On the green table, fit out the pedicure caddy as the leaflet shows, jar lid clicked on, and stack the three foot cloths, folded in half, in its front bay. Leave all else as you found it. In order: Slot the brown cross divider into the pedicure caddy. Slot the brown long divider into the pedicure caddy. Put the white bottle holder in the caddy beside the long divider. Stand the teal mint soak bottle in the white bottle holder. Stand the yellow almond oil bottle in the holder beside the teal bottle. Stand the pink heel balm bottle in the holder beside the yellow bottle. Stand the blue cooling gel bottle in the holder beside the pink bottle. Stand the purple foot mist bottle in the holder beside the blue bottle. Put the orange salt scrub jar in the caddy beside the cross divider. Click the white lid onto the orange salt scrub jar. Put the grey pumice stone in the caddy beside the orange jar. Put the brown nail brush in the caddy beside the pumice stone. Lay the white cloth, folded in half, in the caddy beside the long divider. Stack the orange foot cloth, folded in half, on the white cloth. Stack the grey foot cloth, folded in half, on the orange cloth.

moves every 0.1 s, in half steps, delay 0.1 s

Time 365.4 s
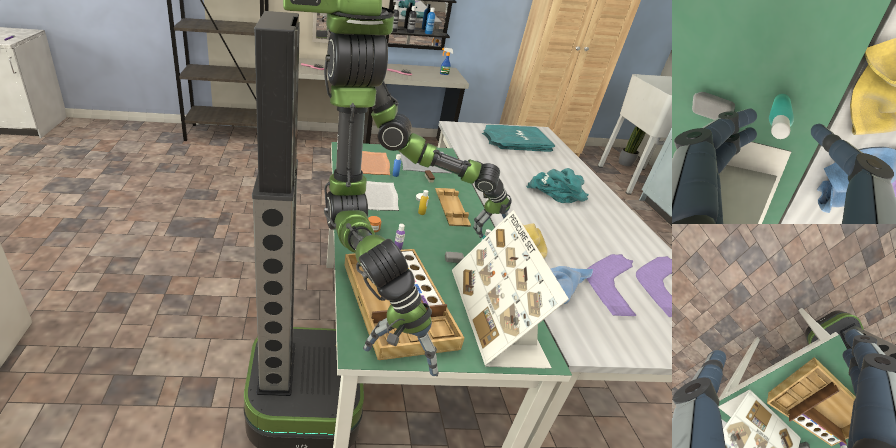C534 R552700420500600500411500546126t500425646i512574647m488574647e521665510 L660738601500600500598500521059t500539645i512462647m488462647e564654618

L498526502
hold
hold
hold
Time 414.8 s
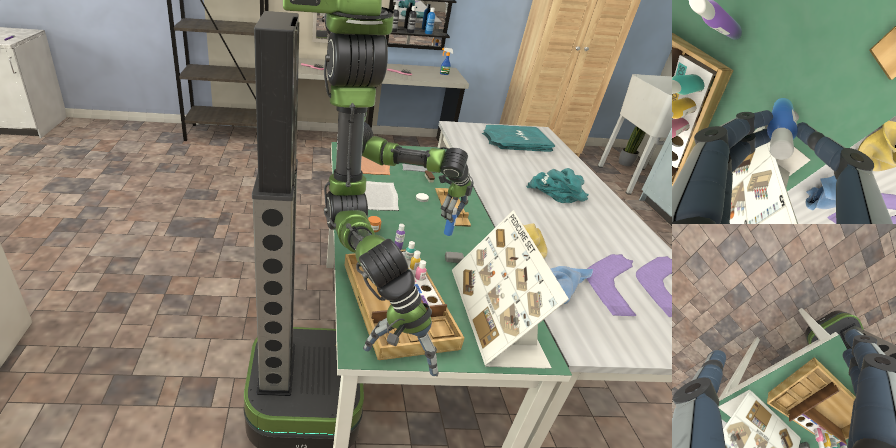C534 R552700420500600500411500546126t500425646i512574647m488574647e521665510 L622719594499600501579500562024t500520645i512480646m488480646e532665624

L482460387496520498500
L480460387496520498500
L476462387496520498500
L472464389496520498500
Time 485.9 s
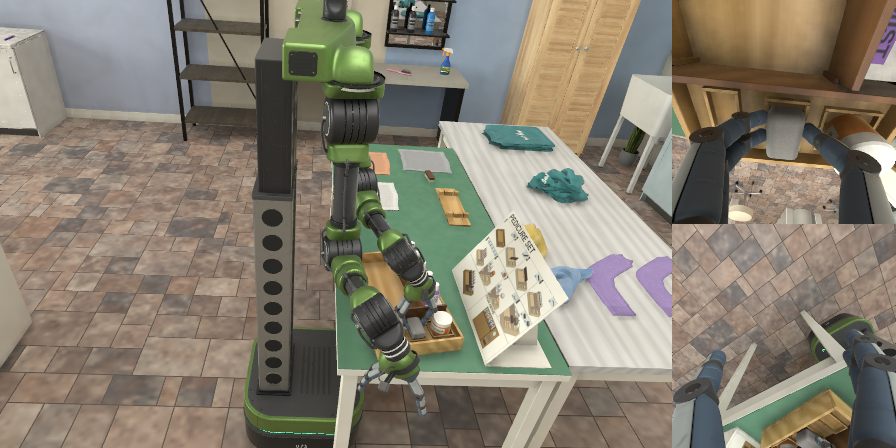C534 R552735420500600500411500546126t500425646i512574647m488574647e521700511 L577748493500599486598503520035t500527645i512475646m488475647e535685580

hold
hold
Lt500491498i500507499m500508498
Lt500497499i500502499m500503499
Lt500501500i500499500m500499500
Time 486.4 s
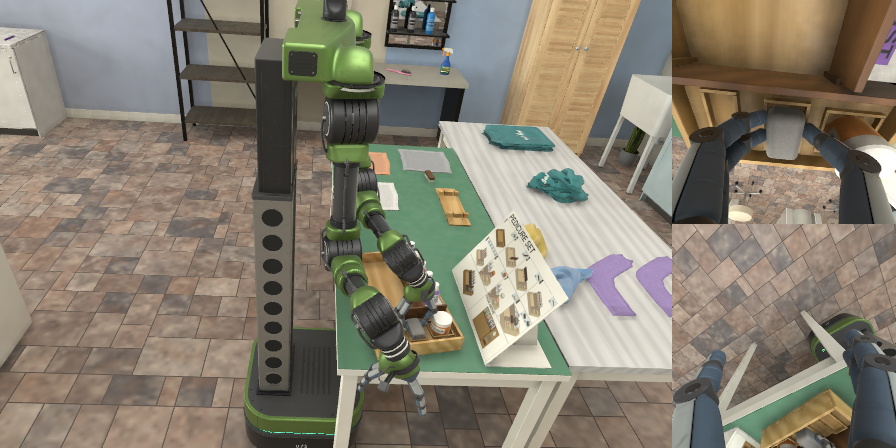C534 R552735420500600500411500546126t500425646i512574647m488574647e521700511 L577749493500599486598503520035t500527645i512475646m488475647e535685580

Lt500502500i500498500m500498500
Lt500503500i500497500m500497500
Lt500503500i500497500m500497500
Lt500503500
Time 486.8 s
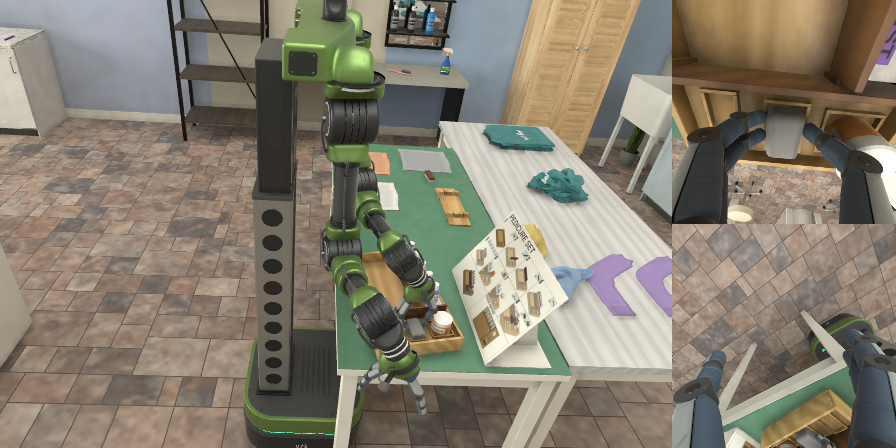C534 R552735420500600500411500546126t500425646i512574647m488574647e521700511 L577749493500599486598502520039t500529645i512473647m488473647e535685580

Lt500503500
Lt500503500
hold
hold
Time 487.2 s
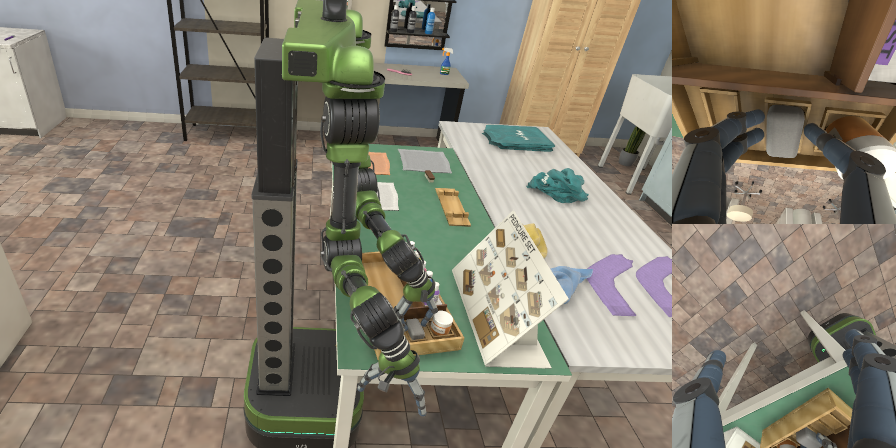C534 R552735420500600500411500546126t500425646i512574647m488574647e521700511 L577748493500599486598502520044t500531645i512471647m488471647e535685580

hold
hold
L498480502
L498460502
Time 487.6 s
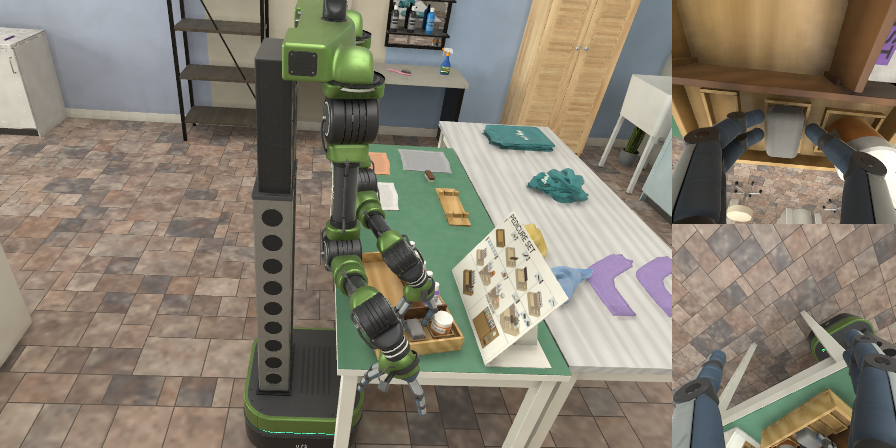C534 R552735420500600500411500546126t500425646i512574647m488574647e521700511 L577748493501599486598502520045t500532645i512471647m488471647e535685580

L498434502
L500418504t500499500i500499500m500499500
L515406516498488500500
L531402529494476502500
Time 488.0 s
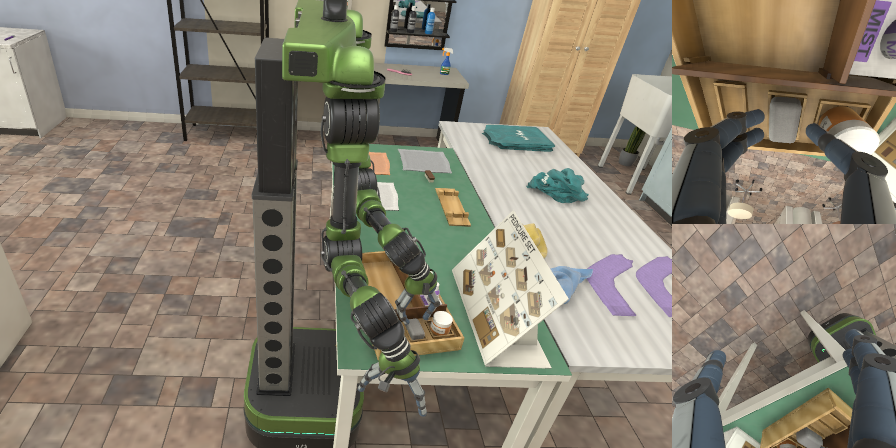C534 R552735420500600500411500546126t500425646i512574647m488574647e521700511 L577740493500599486598502520045t500533645i512470647m488470647e534685580

L545412542490462502500
L556424554488456502500
L556440562486452502500
L558452568486452504500
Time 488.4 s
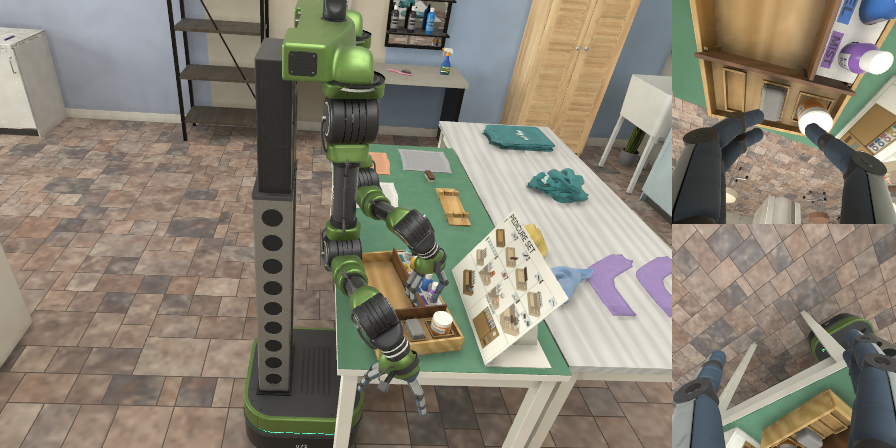C534 R552735420500600500411500546126t500425646i512574647m488574647e521700511 L584726499502598482593505536045t500532645i512470647m488470647e537686582

L554464570484452505500
L553474572484452505500
L551484574484452505500
L551490576484450505500
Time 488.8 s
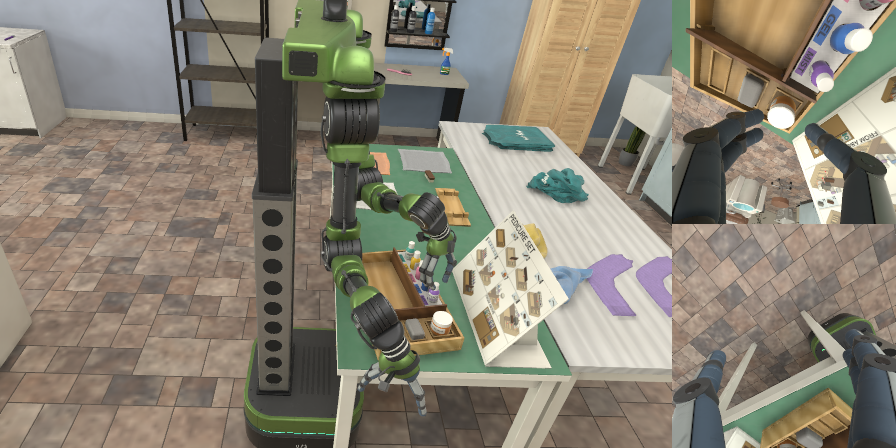C534 R552735420500600500411500546126t500425646i512574647m488574647e521700511 L592720508505597475582510556045t500532645i512470647m488470647e540688588

L549498578482452505500
L545504579482452505500
L541510579482452505500
L539514579482452505500
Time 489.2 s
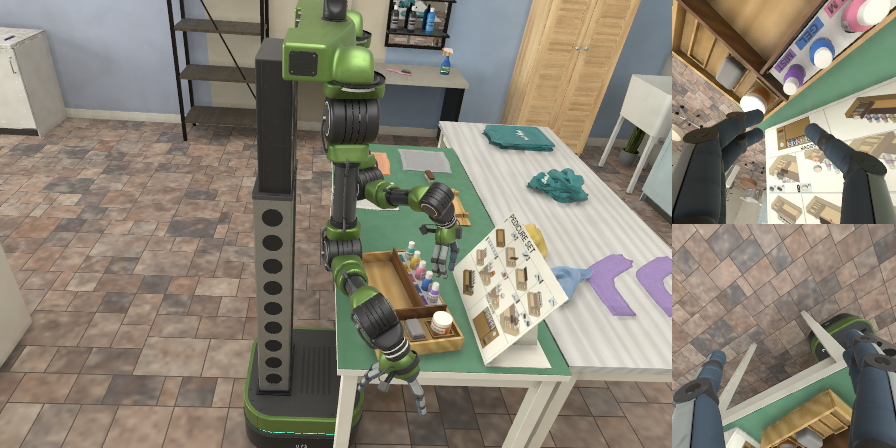C534 R552735420500600500411500546126t500425646i512574647m488574647e521700511 L601719521511594467561520576045t500532645i512470647m488470647e541691595

L535518579482452505500
L533522581482452505500
L529524581482452505500
L525526579482452505500
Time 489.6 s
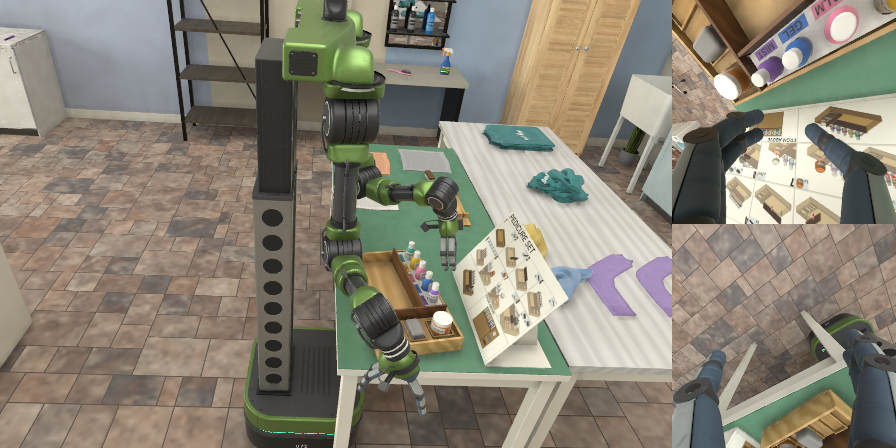C534 R552735420500600500411500546126t500425646i512574647m488574647e521700511 L608721533518591461539530587045t500532645i512470647m488470647e540694603

L521526577482452505500
L517528575482452505500
L513528576484452505500
L511528576484452507500
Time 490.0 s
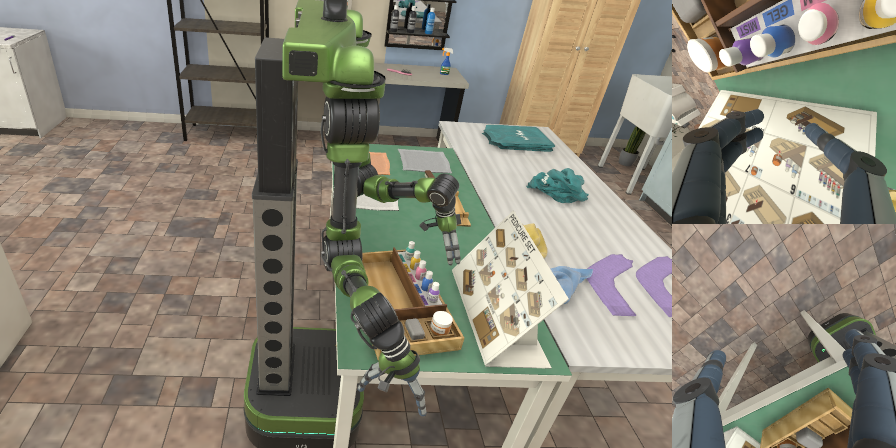C534 R552735420500600500411500546126t500425646i512574647m488574647e521700510 L612726545526587458514539591045t500532645i512470647m488470647e538697611

L511528574484450507500
L508528572484450507500
L506528570484450507500
L506524568484452507500
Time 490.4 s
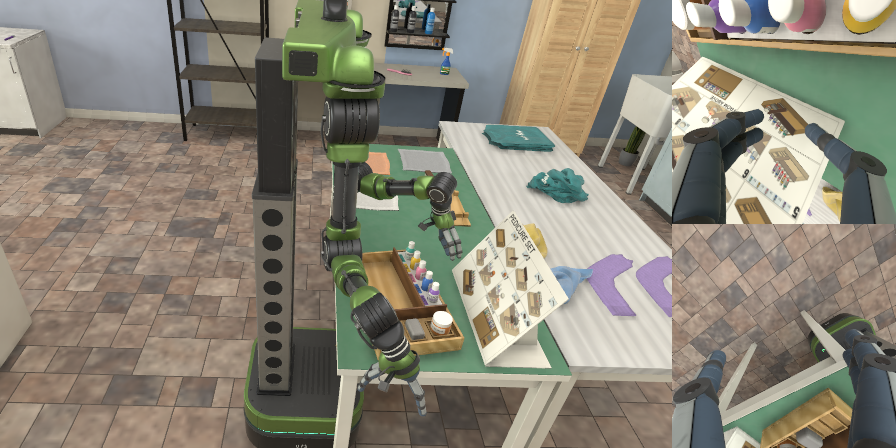C534 R552735420500600500411500546126t500425646i512574647m488574647e521700510 L614730557535584459488547587045t500532645i512470647m488470647e534699618

L506524568484452507500
L506524568486452506500
L506522566486450506500
L508520564486450506500
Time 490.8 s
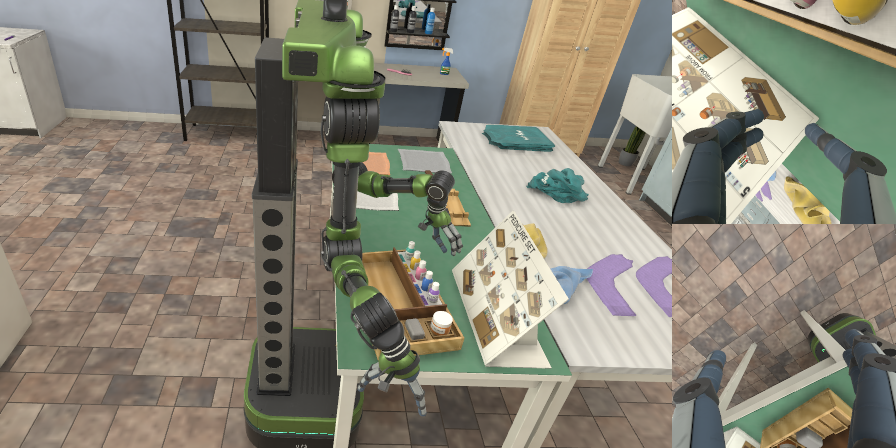C534 R552735420500600500411500546126t500425646i512574647m488574647e521700510 L616734567542582462464554576045t500532645i512470647m488470647e530700623

L508518562486450506500
L510518562486450506500
L512516562486450506500
L514514560488452506500
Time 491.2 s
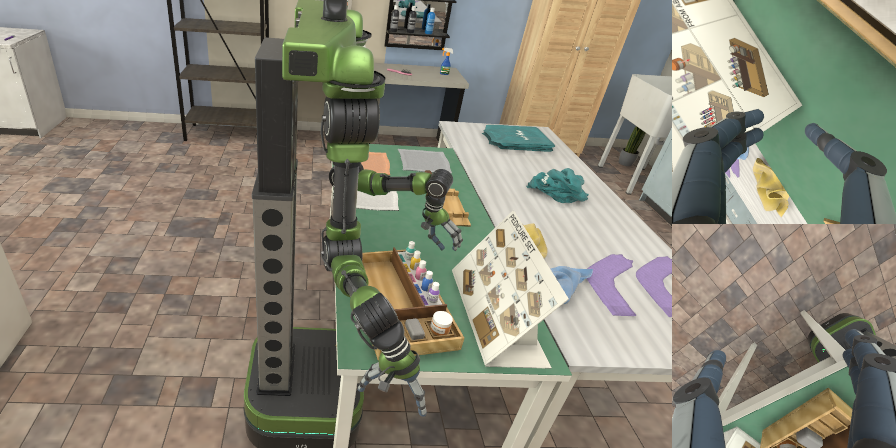C534 R552735420500600500411500546126t500425646i512574647m488574647e521700510 L618738577549581468443557559045t500532645i512470647m488470647e527701626

L516512559488452508500
L516510559488450508500
L518508559488450508500
L520506559488450506500
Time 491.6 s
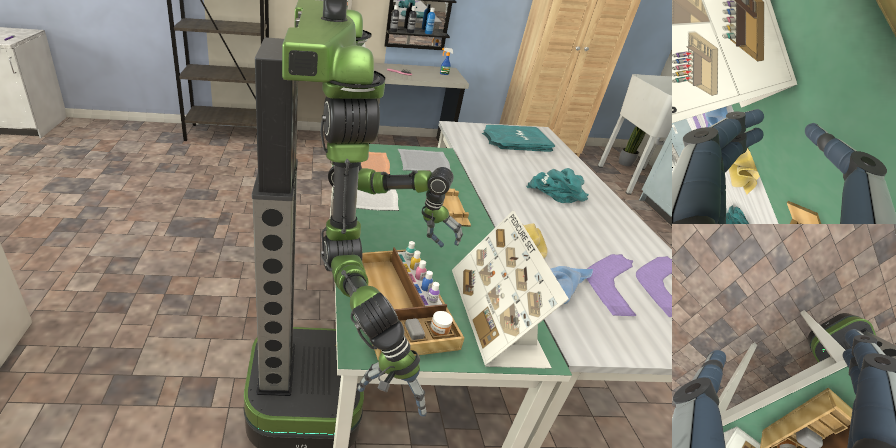C534 R552735420500600500411500546126t500425646i512574647m488574647e521700510 L620740587553582477427558537045t500532645i512470647m488470647e526701627

L524506559488450506500
L524504561488450506500
L526502561488450508500
L526502563488450508500
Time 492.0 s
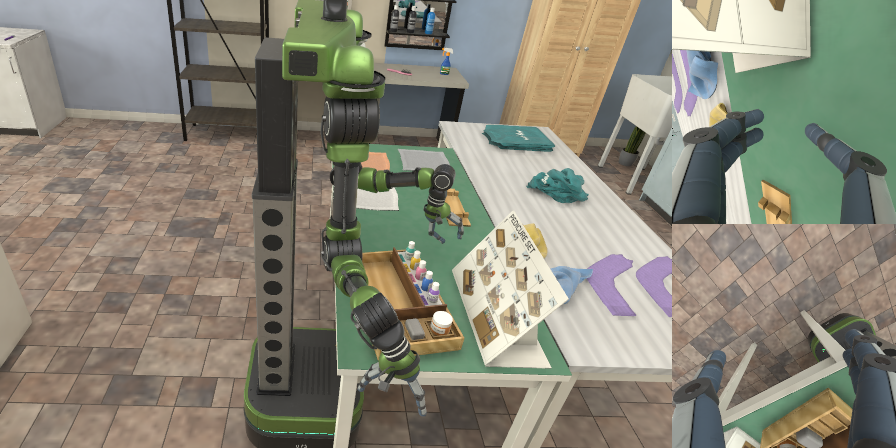C534 R552735420500600500411500546126t500425646i512574647m488574647e521700510 L624741596555583486418556511045t500532645i512470647m488470647e527701628

L526500563490450508500
L526500565490450508500
L526498567490450508500
L528498567490450508500
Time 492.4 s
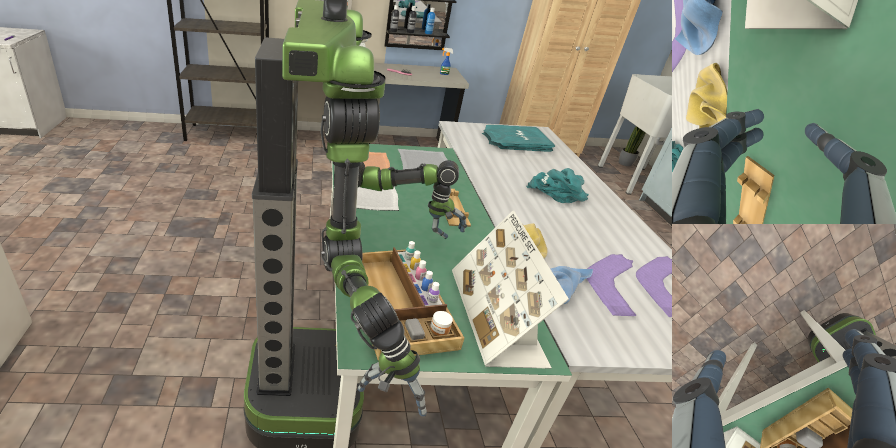C534 R552735420500600500411500546126t500425646i512574647m488574647e521700510 L629742606553585496416552485045t500532645i512470647m488470647e531700628

L526496569490450508500
L526496571490450508500
L527494573488450506500
L525496573488450506500
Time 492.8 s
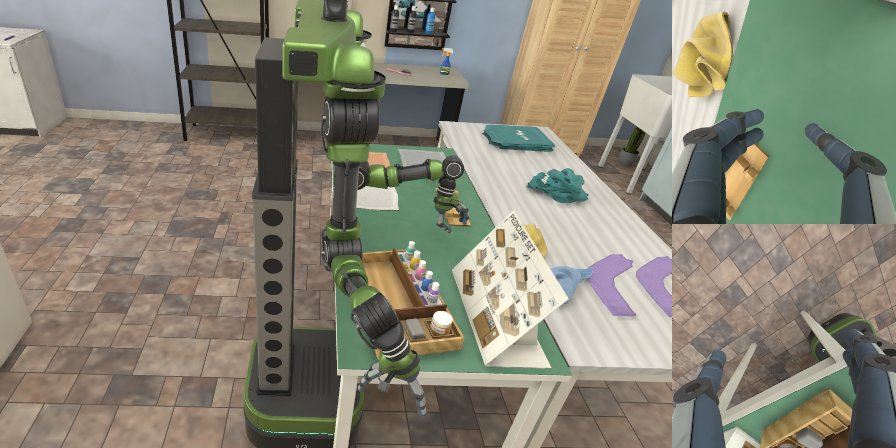C534 R552735420500600500411500546126t500425646i512574647m488574647e521700510 L633741617548587506421546459045t500532645i512470647m488470647e536700629

L523494575490450506500
L521494575490450508500
L521494577490450508500
L519494579488450508500
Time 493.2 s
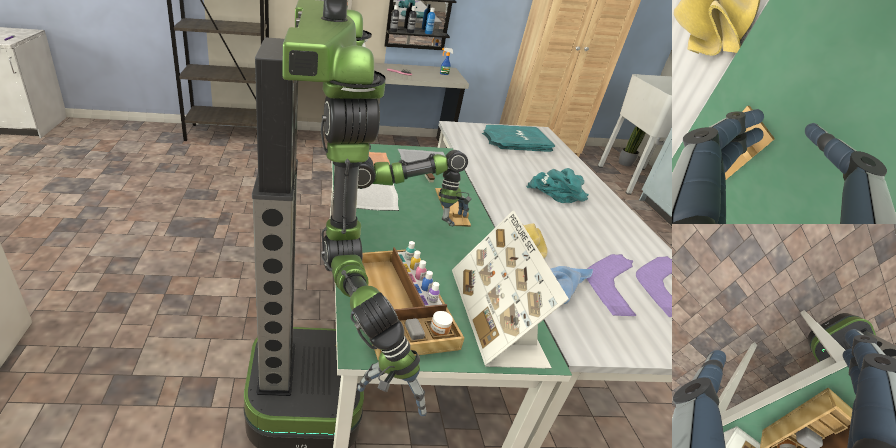C534 R552735420500600500411500546126t500425646i512574647m488574647e521700510 L637741629542590513434540436045t500532645i512470647m488470647e540699631

L517494579488450508500
L513494576490454506500
L508496556494466504500
L503496532
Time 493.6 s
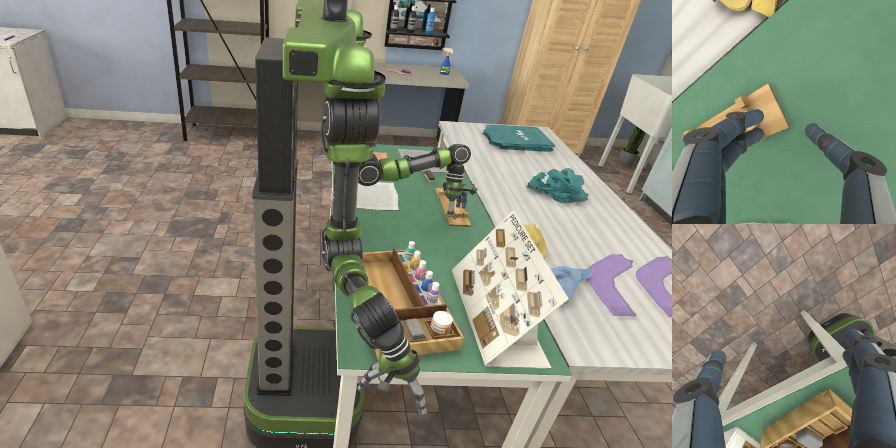C534 R552735420500600500411500546126t500425646i512574647m488574647e521700510 L640740642533593518453533418045t500532645i512470647m488470647e546697634

L498498514498492502500
L498498504
hold
hold
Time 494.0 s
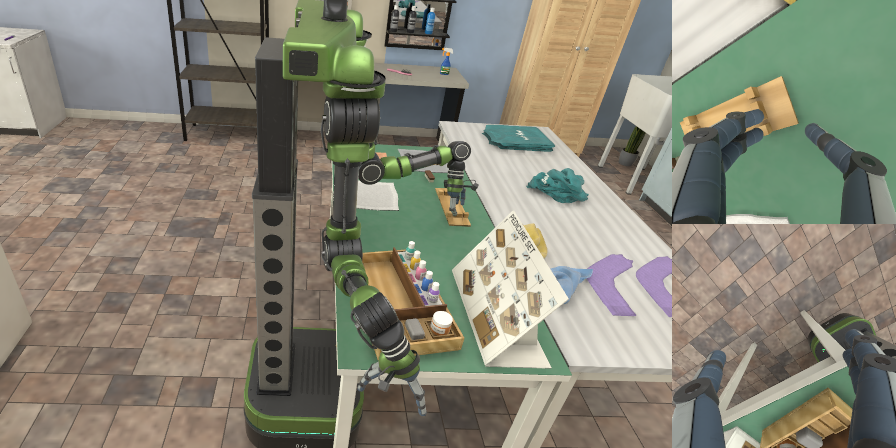C534 R552735420500600500411500546126t500425646i512574647m488574647e521700510 L641740646530593519459531414045t500532645i512470647m488470647e547697635

L503498526496484502500t500502500i500497500m500497500
L506496550494470504500
L506494572490456506500
L505496578490452506500
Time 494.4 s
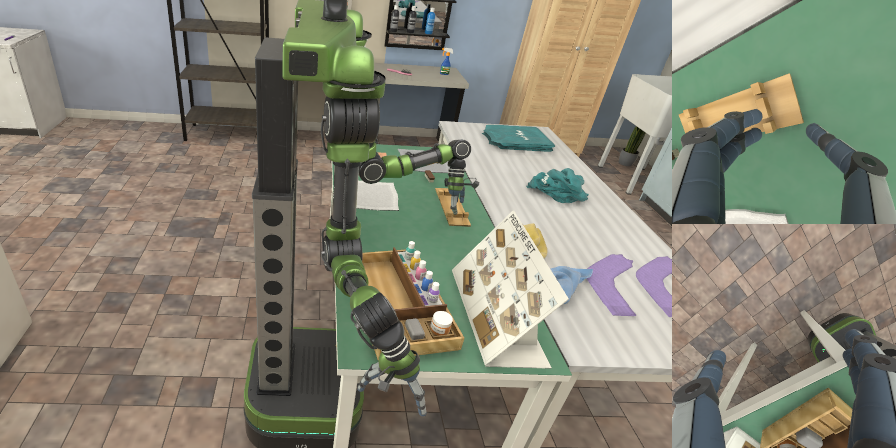C534 R552735420500600500411500546126t500425646i512574647m488574647e521700510 L641740650527594520467528410049t500533645i512468647m488468647e548696636

L503496582490450506500
L503496582490450506500
L501496584490450506500
L501496582490450506500
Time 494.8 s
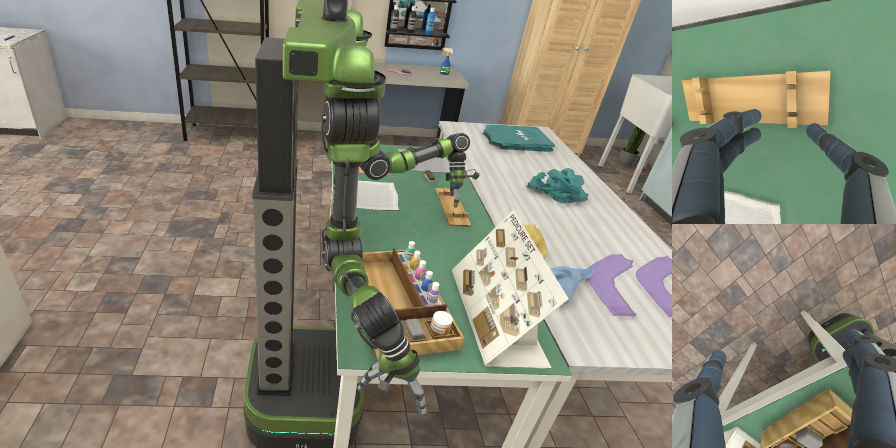C534 R552735420500600500411500546126t500425646i512574647m488574647e521700510 L642739663518596520492522403050t500534645i512467647m488467647e552694641

L501498584490450504500
L499498582490450504500
L499498584492450504500
L497496584492450504500
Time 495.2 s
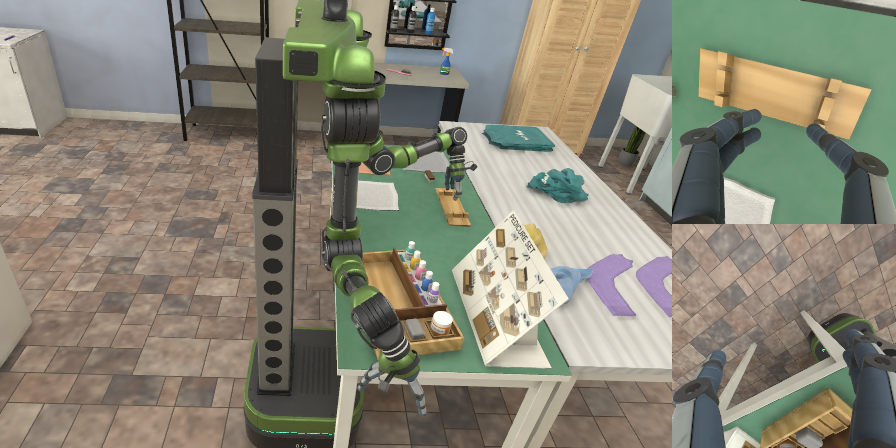C534 R552735420500600500411500546126t500425646i512574647m488574647e521700510 L642739676509598519519517403050t500534645i512467647m488467647e555692646

L497498584492450504500
L497498584492448504500
L495498584492448502500
L495498586494448502500
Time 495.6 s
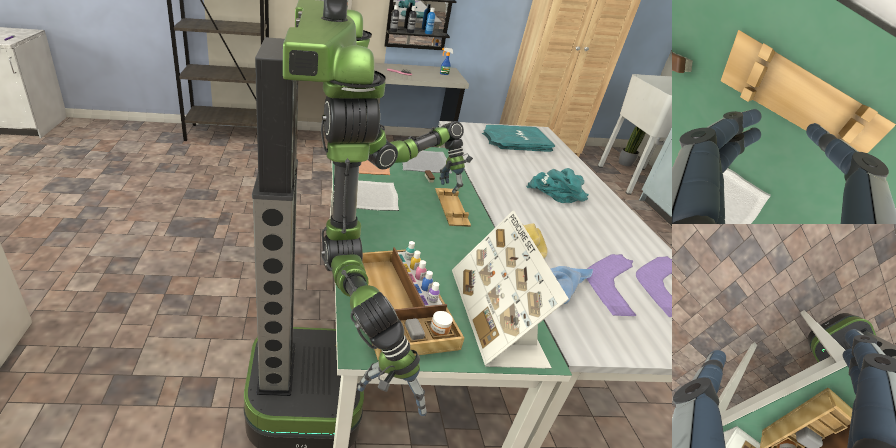C534 R552735420500600500411500546126t500425646i512574647m488574647e521700510 L642739689502599515545513412050t500534645i512467647m488467647e558690652

L493498586494450502500
L493500588496450502500
L493500586496450500500
L493502586496448500500
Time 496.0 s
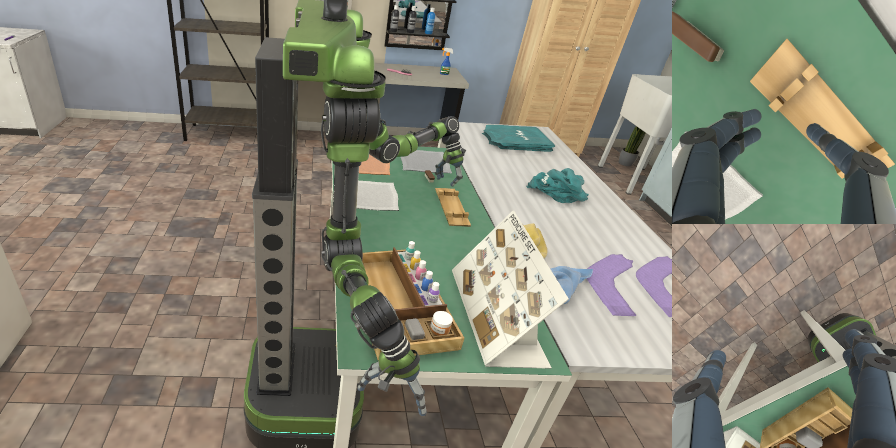C534 R552734420500600500411500546126t500425646i512574647m488574647e521700510 L641739703496599512568511427050t500534645i512467647m488467647e561686659

L491502586496448500500
L491502586496448498500
L489504584496448498500
L487506585498448498500
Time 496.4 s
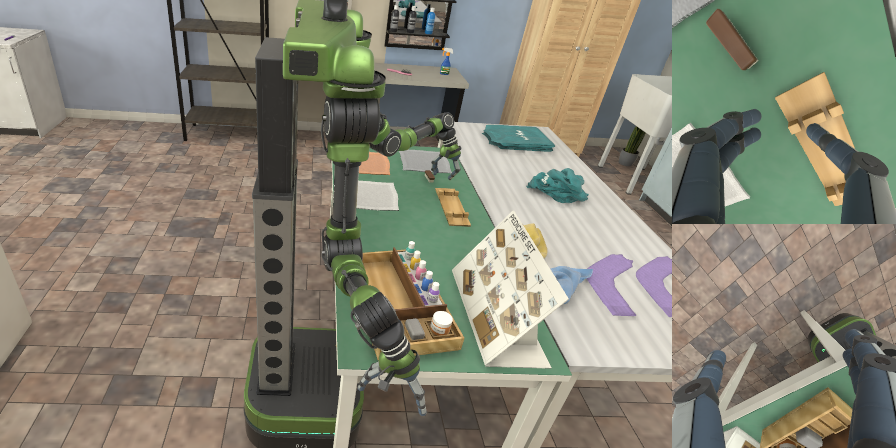C534 R552734420500600500411500546126t500425646i512574647m488574647e521700510 L640740717493600507586509449050t500534645i512467647m488467647e562683666

L487510583498450498500
L485512583498450496500
L485514579498450494500
L483516577498450494500
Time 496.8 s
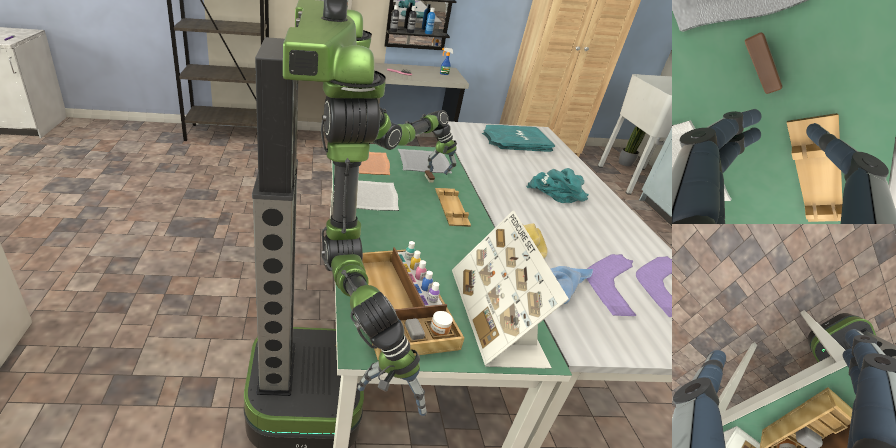C534 R552734420500600500411500546126t500425646i512574647m488574647e521700510 L638742730493600503597508475050t500534645i512467647m488467647e563679672

L482516571498452494500
L484518563500456494500
L484526555500460494500
L486534545500466496500
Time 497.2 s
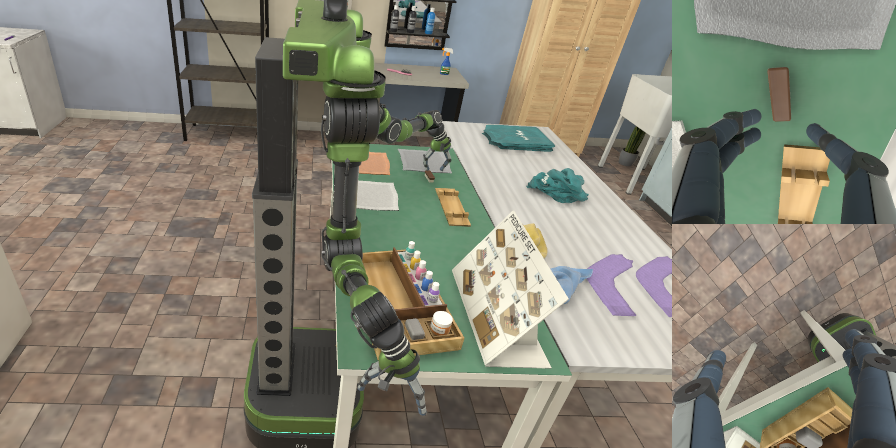C534 R552734420500600500411500546126t500425646i512574647m488574647e521700510 L636745742495600500600505501050t500534645i512467647m488467647e563675678

L489544528500478496500
L493550516500488498500
L496550506
L498542500
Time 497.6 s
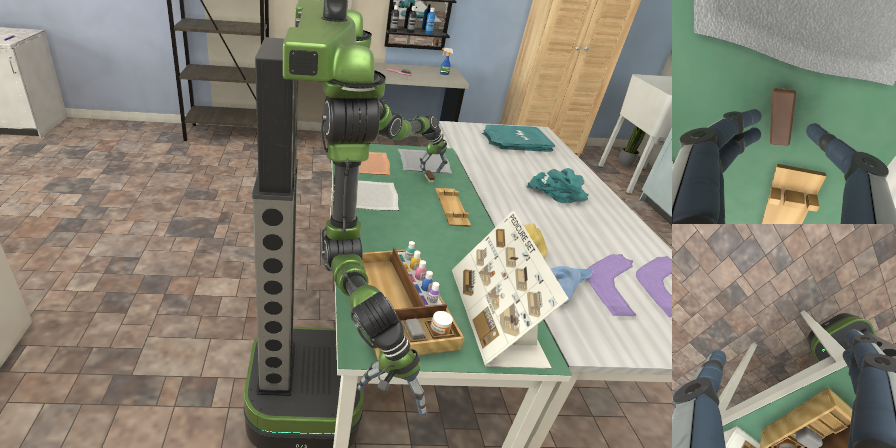C534 R552734420500600500411500546126t500425646i512574647m488574647e521700510 L634752746497600499599503513050t500534645i512467647m488467647e564672682

L498526498
L498512498
hold
hold
